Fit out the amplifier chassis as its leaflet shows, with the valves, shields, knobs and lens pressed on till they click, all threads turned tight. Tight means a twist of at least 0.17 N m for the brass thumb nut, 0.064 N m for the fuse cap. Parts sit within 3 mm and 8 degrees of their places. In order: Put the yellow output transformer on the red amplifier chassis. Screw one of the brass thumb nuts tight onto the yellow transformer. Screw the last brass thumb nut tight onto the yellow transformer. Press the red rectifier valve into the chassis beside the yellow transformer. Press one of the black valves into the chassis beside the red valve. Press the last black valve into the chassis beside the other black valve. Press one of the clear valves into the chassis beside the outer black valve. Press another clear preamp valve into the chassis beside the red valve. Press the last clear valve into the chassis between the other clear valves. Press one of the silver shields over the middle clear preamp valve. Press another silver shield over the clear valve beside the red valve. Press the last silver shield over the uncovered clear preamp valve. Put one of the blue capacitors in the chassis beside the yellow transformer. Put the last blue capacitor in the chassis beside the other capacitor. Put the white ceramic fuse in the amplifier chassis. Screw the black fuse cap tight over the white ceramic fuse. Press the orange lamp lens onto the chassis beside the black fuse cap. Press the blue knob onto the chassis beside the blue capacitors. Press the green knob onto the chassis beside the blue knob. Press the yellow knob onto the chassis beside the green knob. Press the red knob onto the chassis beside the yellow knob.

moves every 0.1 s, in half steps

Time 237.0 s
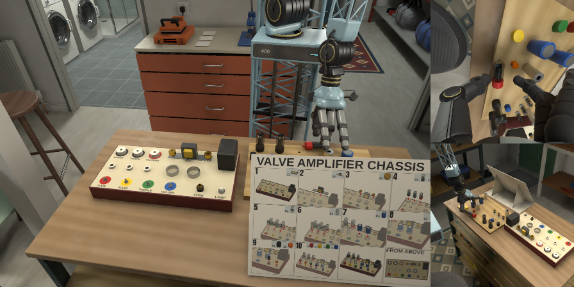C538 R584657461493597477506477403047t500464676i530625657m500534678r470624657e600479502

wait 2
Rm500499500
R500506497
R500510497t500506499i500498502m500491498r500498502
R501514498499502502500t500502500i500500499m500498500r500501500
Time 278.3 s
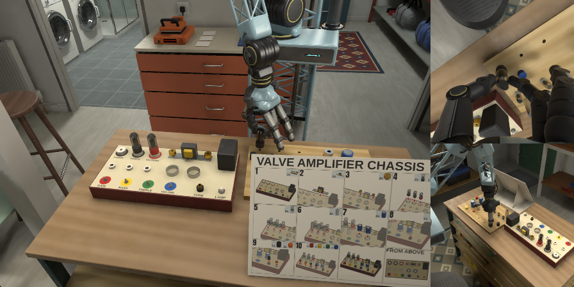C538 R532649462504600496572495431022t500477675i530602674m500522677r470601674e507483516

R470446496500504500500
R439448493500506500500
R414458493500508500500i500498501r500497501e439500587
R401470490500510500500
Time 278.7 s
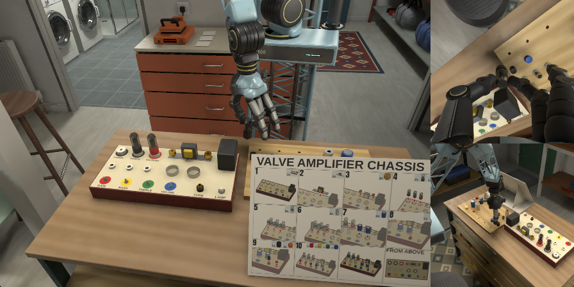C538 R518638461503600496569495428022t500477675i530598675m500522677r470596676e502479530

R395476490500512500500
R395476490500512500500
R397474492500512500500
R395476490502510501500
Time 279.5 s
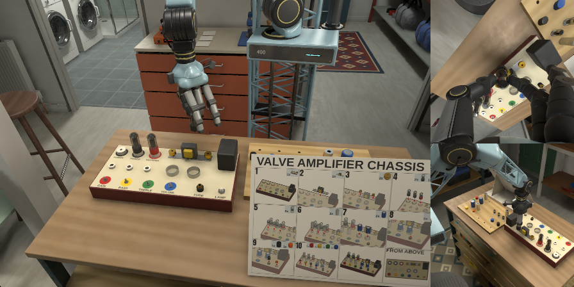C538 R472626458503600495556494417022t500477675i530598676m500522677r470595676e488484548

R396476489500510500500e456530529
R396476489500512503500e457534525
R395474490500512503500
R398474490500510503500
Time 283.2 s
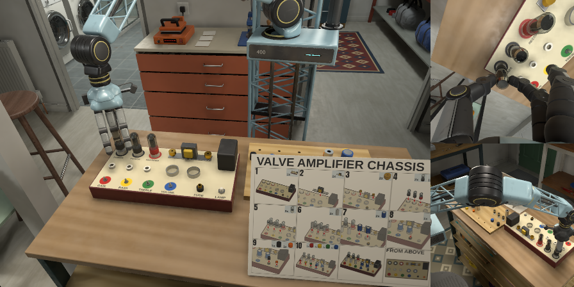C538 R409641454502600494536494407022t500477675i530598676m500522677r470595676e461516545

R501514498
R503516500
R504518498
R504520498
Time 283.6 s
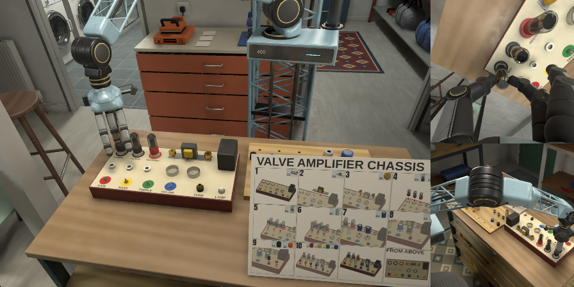C538 R409642454502600494536493407022t500477674i530598676m500522677r470595676e461516545

R503524500
R503526500
R503528500
R503526500
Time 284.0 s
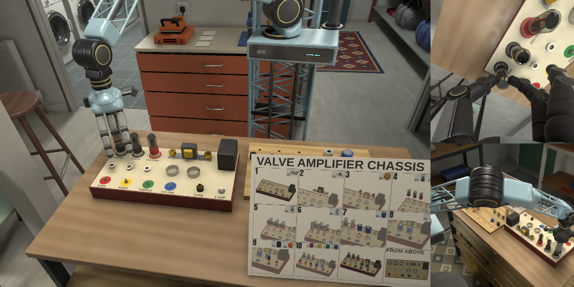C538 R409644454502600494536493407021t500477674i530598676m500522677r470595676e461517544

R503532500
R503536500
R500504497500500500500
R501504498
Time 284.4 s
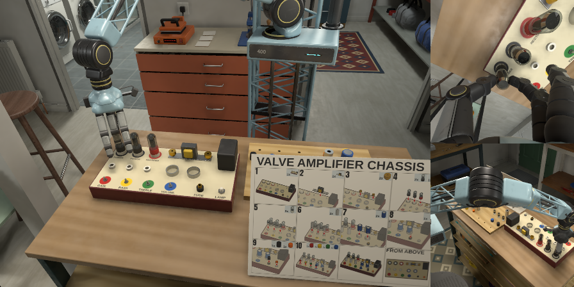C538 R409643454502600493536493407022t500477674i530598676m500522677r470595676e461517545

hold
hold
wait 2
R504508498
hold
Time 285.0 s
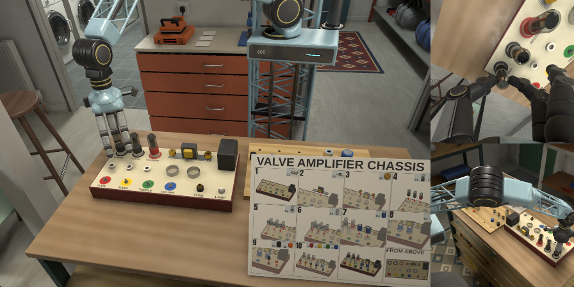C538 R409643454502600493536493407022t500477674i530598676m500522677r470595676e461517544

hold
R503508500501500498500
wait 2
R503506500t500522491m500464483
R503502500t500508498m500487496
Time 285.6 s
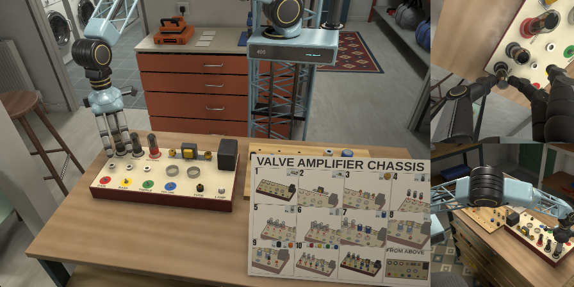C538 R409643454502600494536493407022t500477674i530598676m500522677r470595676e461517544

Rt500499500m500499500
R503502500m500501500
R503500500
R501498498t500500499
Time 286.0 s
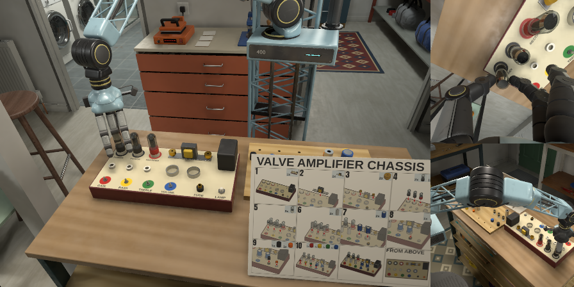C538 R409643454503600494536493407027t500475675i530598676m500525678r470595676e461517544

R501484498t500498499m500502499
R504466498t500493500i500509495m500506500r500510495
R511440499t500491501i500516491m500507500r500519489
R524426496t500494501i500520487m500505501r500520488
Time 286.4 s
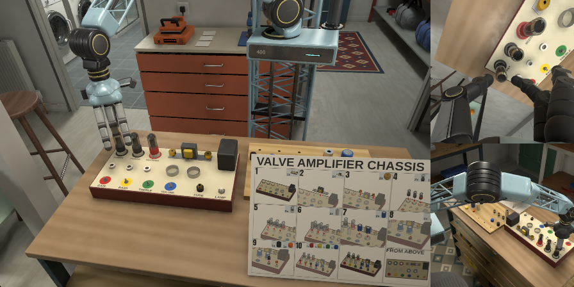C538 R410634454502600494536493407039t500468675i530610669m500530677r470608669e463512545

R557434489t500497501i500516488r500518488e518468517
R589460484r500511492e520466511
R607486481i500508493r500507494e522470502
R611500479i500505496r500504496e519476495
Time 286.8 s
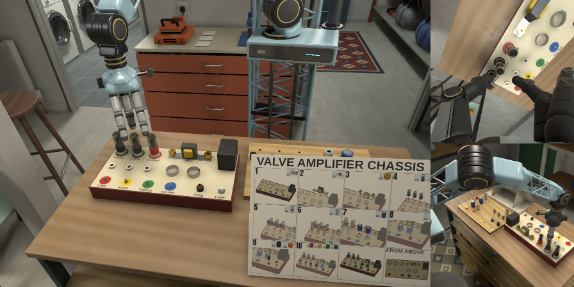C538 R428626451502600494536493407042t500466676i530620661m500532678r470622659e471501546

R611510479i500505496e517482491
R610510480i500504496e517482491
R612512482i500502498e517484488
R612512482i500503497r500501500e517486488
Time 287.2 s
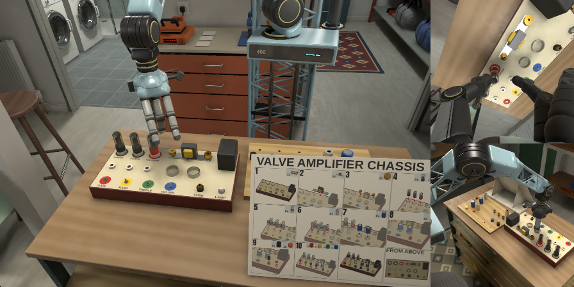C538 R451628447502600494536494407042t500466676i530622660m500532678r470624657e478494542

R611510479e518488487
R611510479e518490484
R612510482e519488482
R612512482e521490481
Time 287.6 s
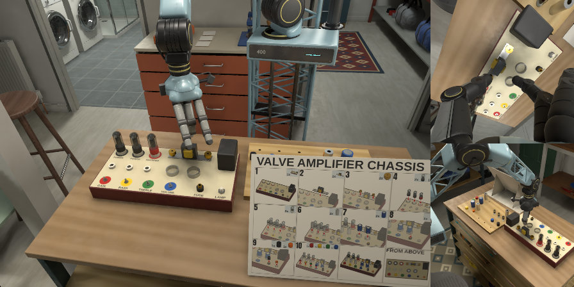C538 R474630443502600494536494407042t500466676i530622659m500532678r470625657e487489535

R610512480e519492479
R611512479e520492478
R611510479e522492476
R612510482500500500500e523494477
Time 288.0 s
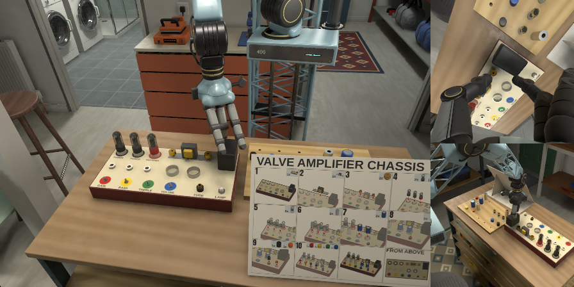C538 R498632438502600494536494407042t500466676i530622659m500532678r470625657e495485527

R612512482e523494475
R612514482e524496473
R610518480
R609526482
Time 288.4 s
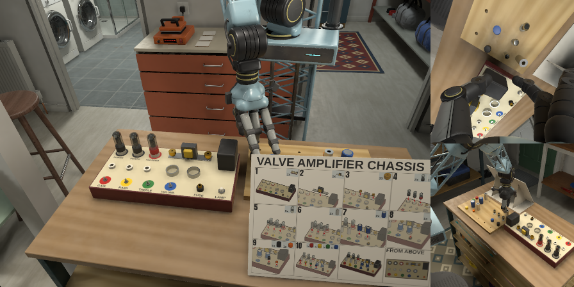C538 R521635435502600494536494407042t500466676i530622659m500532678r470625657e505483517

R603538480
R593554482
R568568488e503530454
R543572494e493534461
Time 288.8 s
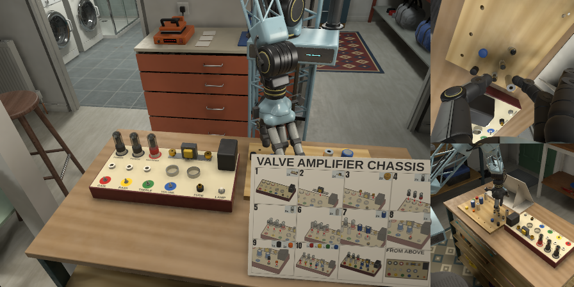C538 R538646431502600494536494407042t500466676i530622659m500532678r470625657e513487503

R518558497e485528478
R506540499e481518492
R503522500
hold
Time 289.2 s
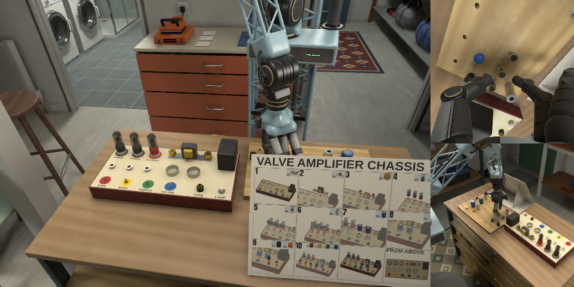C538 R539653431502600494536494407042t500466676i530622659m500532678r470625657e514492497

hold
hold
hold
R501504498
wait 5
R501506498
hold
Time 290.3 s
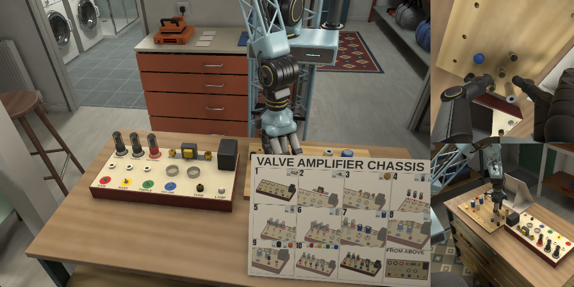C538 R539654431502600494536494407042t500466676i530622659m500532678r470625657e514492496

hold
R503502500
hold
R503510500t500503500i500503497m500497500
R501522498498500499500t500506500m500493500
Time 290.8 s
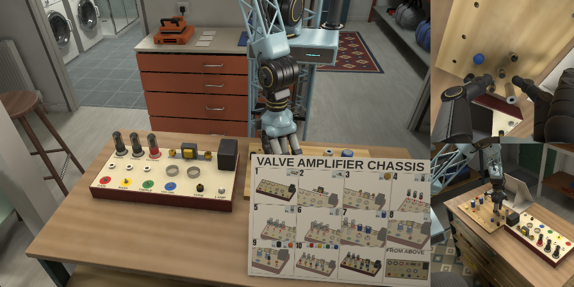C538 R539655431502600494536493407039t500468676i530622660m500530678r470625657e514492496

R502530497t500509500m500490500
R501534498t500511500i500503497m500489500
R503534500t500511500m500489500
R503528500t500503499i500503497m500494498
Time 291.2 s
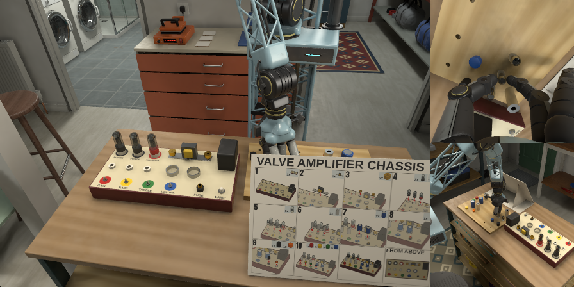C538 R539661431503600493536493407017t500479676i530621660m500519678r470625657e515496492

R501518498t500512495i500501499m500480491r500497503
Rt500522490i500497502m500465482r500493506
Rt500529486i500494505m500457475r500492507
Rt500529486i500494505m500457474r500492506
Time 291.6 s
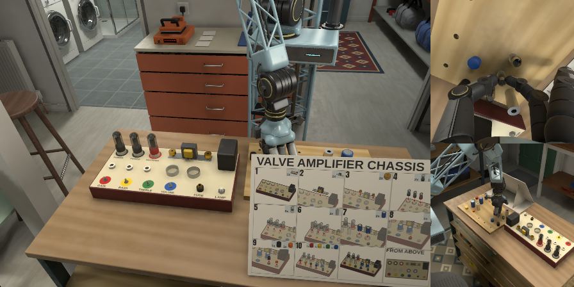C538 R539662431503600493536493407013t500480674i530614666m500516677r470618663e515497491

Ri500495503r500492506
Ri500496503r500492506
R501498498i500496503m500457474r500492505
R501484498i500495503
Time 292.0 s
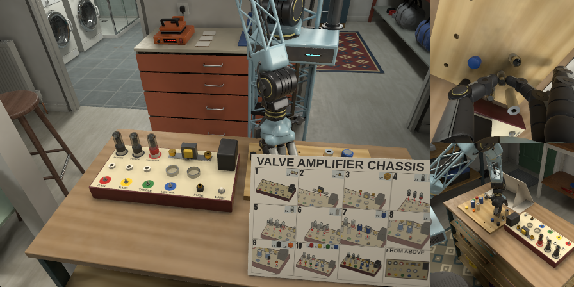C538 R539661431503600493536493407013t500480674i530609670m500516677r470607670e515496491

R503462500i500498501
R503440500r500495503e471464559
R502420501i500497501r500493504e471456572
R501402498e474450584
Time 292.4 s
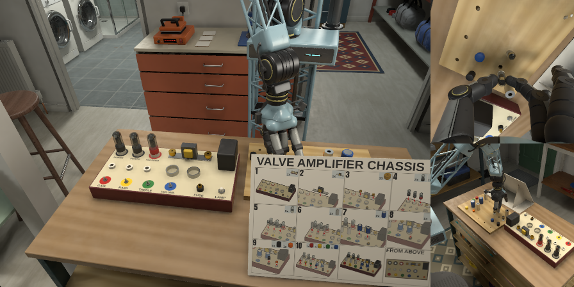C538 R539647431503600493536492407013t500480674i530605672m500516677r470601674e514489499

R491396498i500495503e472450590
R476398498500496500500i500494503r500498501e466458591
R448418497500490500500e453474585
R416450499503482500500e433498574
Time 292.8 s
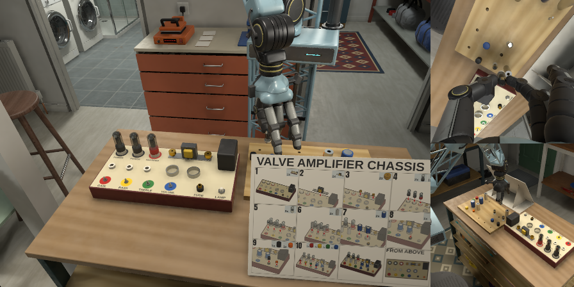C538 R531627431502600492541492409013t500480674i530598675m500516677r470599675e512480515

R395482500503478500500i500497501r500499500e417518562
R388502500501478498500
R386514501500476500500i500497501r500498500
R389520501500476500500r500497501
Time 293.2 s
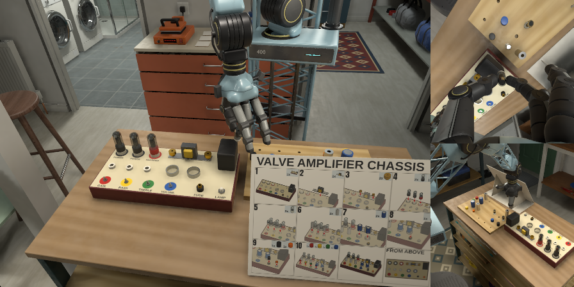C538 R507626432504600494556492418013t500480674i530595676m500516677r470596675e498485523

R388522500502478501500e415548539
R388522500502478501500e416552538
R389524501500476500500e422554537
R392522501499476502500e426556538
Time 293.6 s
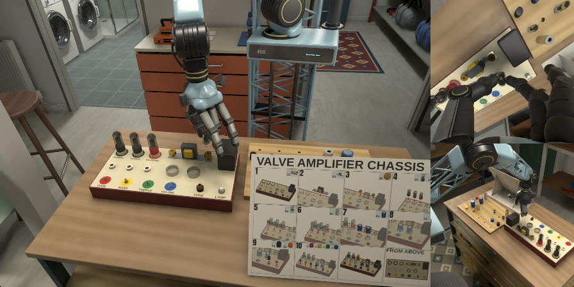C538 R483631432506600495570492429013t500480674i530594676m500516677r470595676e484494529

R392522501500478503500e430560536
R389522501500478503500
R389522501499478502500
R389520501500478500500
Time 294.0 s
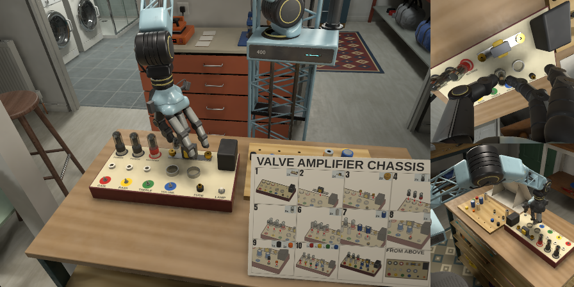C538 R459634433506600495580492441013t500480674i530594676m500516677r470595676e472505533

R391522502502478501500
R390522500500476503500e444574519
R390522500499476502500e447576519
R391520502499478502500e452578513
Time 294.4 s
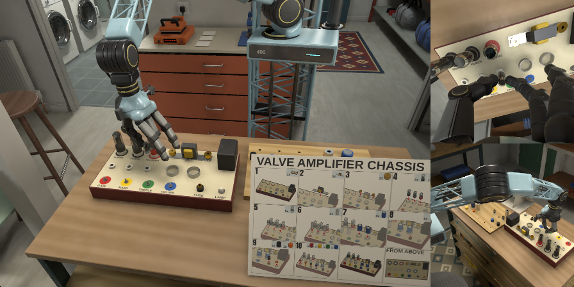C538 R435638434508600497589492456013t500480674i530594676m500516677r470595676e463518535

R392520501500478503500e458578505
R392520501500476503500e461582497
R398520500500478503500e466582491
R408522500499482502500
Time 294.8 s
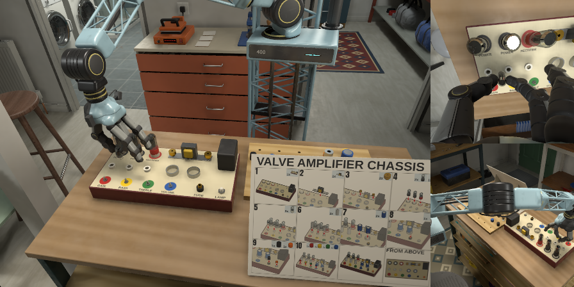C538 R413642434508600498595492471013t500480674i530594676m500516677r470595676e456532534

R434524499499486502500
R470524499
R497522498
R504514498500500503500
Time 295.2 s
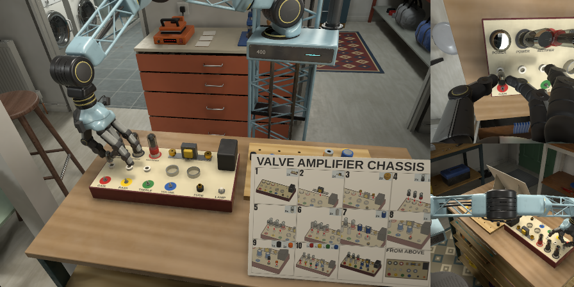C538 R406647435508600498597492476013t500480674i530594676m500516677r470595676e454539532

R504508498500500503500
R504504498
R504502498
hold
hold
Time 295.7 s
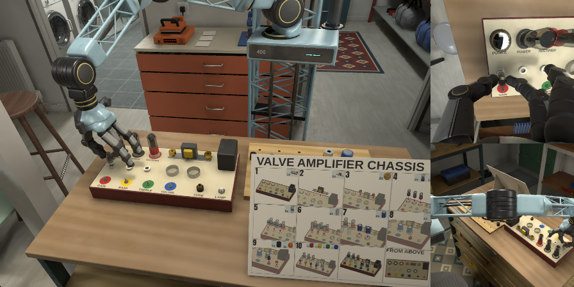C538 R406648435507600498597493476013t500480674i530594676m500516677r470595676e454539532

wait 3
R503500500
hold
hold
R503500500
hold
hold
R503504500
R501508498
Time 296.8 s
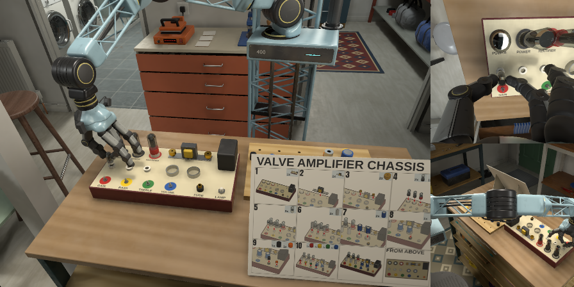C538 R406648435507600498597493476013t500480674i530594676m500516677r470595676e454539532

R501512498
R503512500
R503512500
R503514500
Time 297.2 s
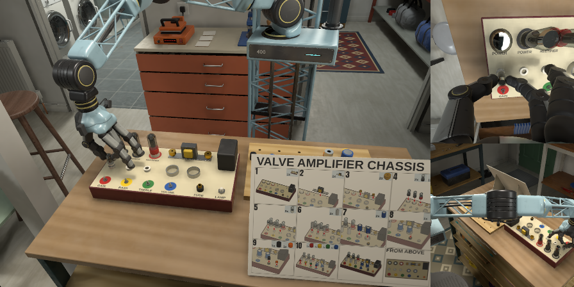C538 R406649435507600498597493476013t500480674i530594676m500516676r470595676e454540532

R503518500
R503520500
R503522500
R503524500
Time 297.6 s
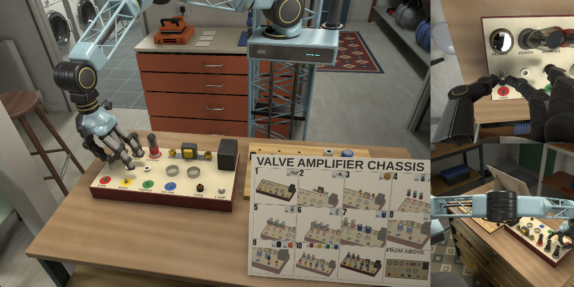C538 R406651435507600498597493476013t500480674i530594676m500517676r470595676e454541531

R504524498501500498500
R504528498
R504532498
R504536498
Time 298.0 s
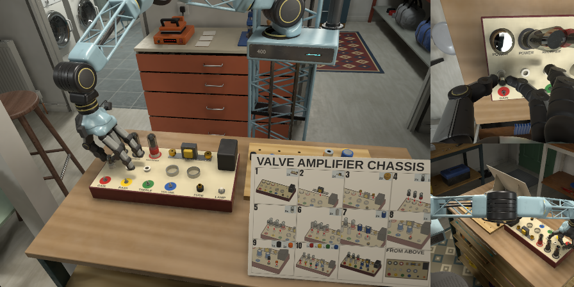C538 R405651435507600498597493476013t500481674i530594676m500517676r470595676e454542531

R504540498
R501504498
R504504498
hold
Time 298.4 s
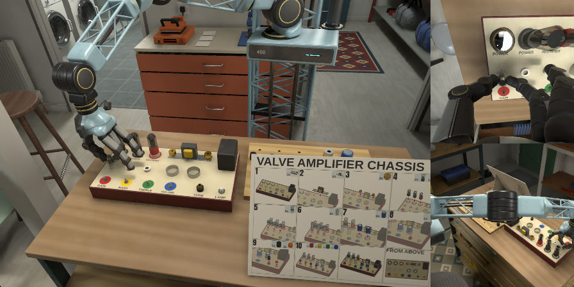C538 R405651435507600498597492476013t500481674i530594676m500517676r470595676e454541531

hold
hold
hold
R506508499
hold
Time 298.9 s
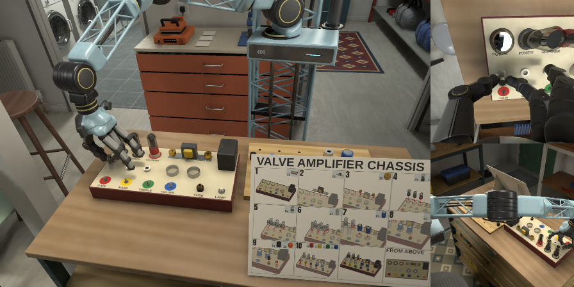C538 R406651435507600498597493476013t500481674i530594676m500517676r470595676e454541531

hold
R504506498t500521491m500466483
R504504498t500507498m500487496
R504502498t500499500m500499500
Rm500500499
R504502498t500500499m500500499
R504498498m500501500
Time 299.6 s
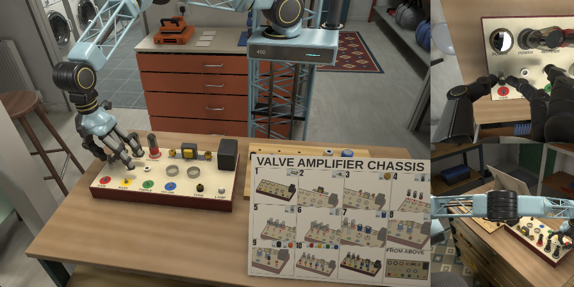C538 R406651435507600498597492476018t500478674i530594676m500519676r470595676e454541531

R504484498t500498500m500502500
R506466499t500493500i500510495m500509500r500510495
R516440500502496501500t500488501i500519489m500511501r500517491
R531426499502492501500t500490501i500520488m500509501r500517490e505470519
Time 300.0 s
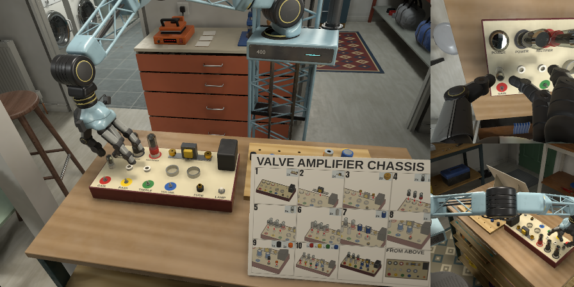C538 R407644435507600499597493477031t500472675i530604672m500526677r470604672e456536532

R562436499500486500500t500494501i500518488m500505501r500516489
R592458500500478500500t500498501i500512491m500503501r500514490
R608480499500474500500i500508494r500510492
R615490497501472498500r500506495e506476518
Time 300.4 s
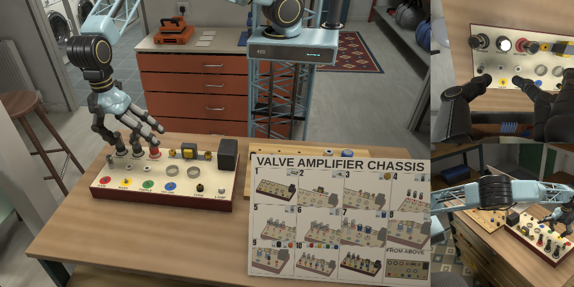C538 R424633434506600499599494491042t500466676i530622659m500531678r470622659e459524536

R614496499501472498500i500502498e502486517
R612498497501472498500
R615498497500472497500i500501499
R616498495500472497500i500504496
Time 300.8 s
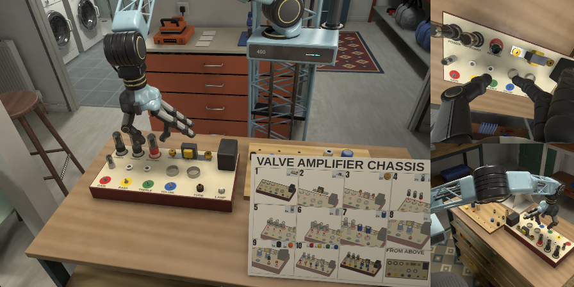C538 R447632434506600501599494511042t500466676i530621660m500531678r470625657e463517537

R615498497501472498500e505490504
R615496497501472498500e503492502
R614498499501472498500i500503498e504492501
R614498499501472498500e507492498
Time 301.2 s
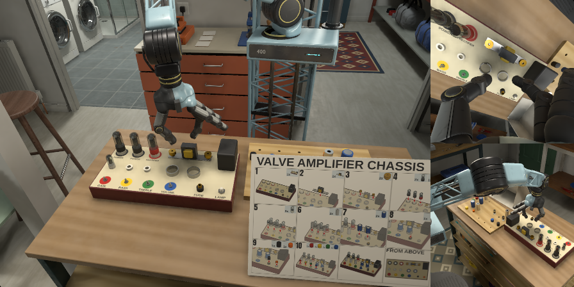C538 R471631434506600502595494532042t500466676i530623659m500531678r470625657e467511534

R615498497501472498500e507494495
R615498497501472498500e506496492
R615504497500472500500e507498488
R615508497500472500500
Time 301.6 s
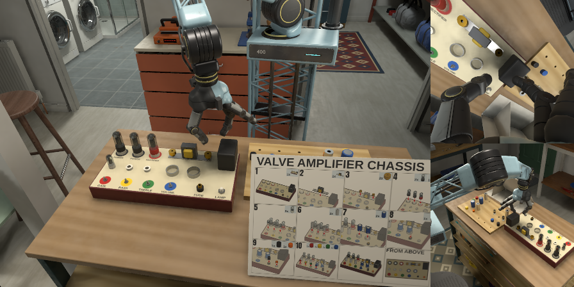C538 R495631433505600504586494551042t500466676i530624657m500531678r470625657e472508528

R612516497501472498500
R609528498500474497500
R601548499500476497500e497526469
R588564499500478500500e493538464
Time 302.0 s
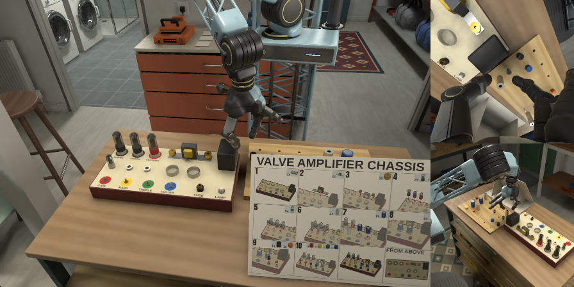C538 R518636433504600504575494566042t500466676i530625657m500531678r470625657e476509518

R562576499501484498500
R537576499501492498500
R514562501
R506542499
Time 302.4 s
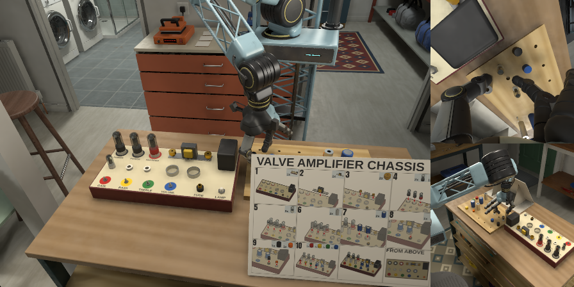C538 R527651432504600506569493572042t500466676i530625657m500531678r470625657e477517508

R503522500
R501510498
hold
hold
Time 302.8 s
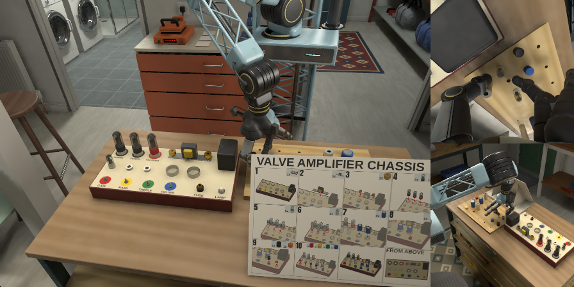C538 R527654432505600505569493572042t500466676i530625657m500531678r470625657e477519507

hold
hold
hold
R500504500
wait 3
R500514497500498500500t500504500m500496500
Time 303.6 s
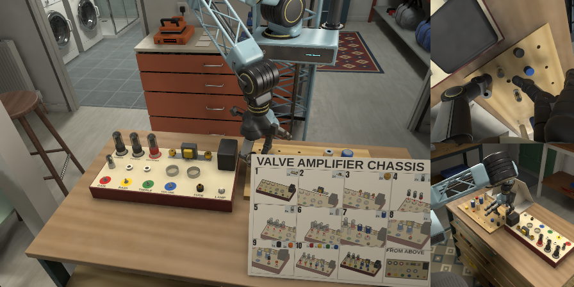C538 R526654433505600505569493572042t500466676i530625657m500531678r470625657e477519507

R497526498t500507500m500493500
R498534499t500510500m500490500
R500534500t500511500m500489500e474524513
R501530498m500493500
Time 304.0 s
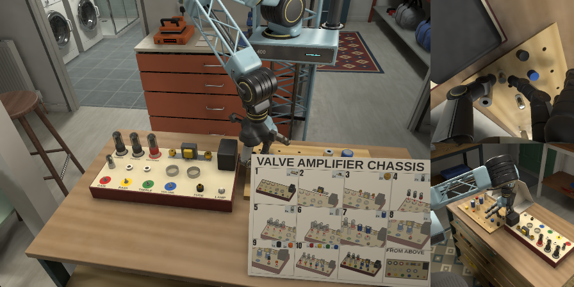C538 R526660433505600505569493572020t500477676i530625657m500520678r470625657e475523505

R501524498t500508497i500497502m500487495r500497502
R503514500t500519492i500493506m500471486r500494505
Rt500528486i500492506m500458475r500493506
Rt500530485i500492506m500456474r500492506
